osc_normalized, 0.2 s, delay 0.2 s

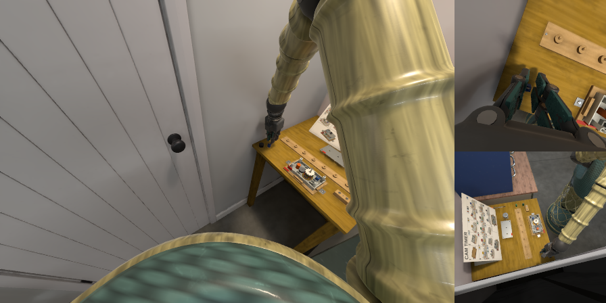R 808 -123 861, 16 -15 -98, -69 -73 0, 16. Camera 129 14 1414, 69 12 -72, 17 -98 0

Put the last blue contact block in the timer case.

[-0.003, -0.001, -0.026, 0.001, -0.004, -0.009, 0.71]
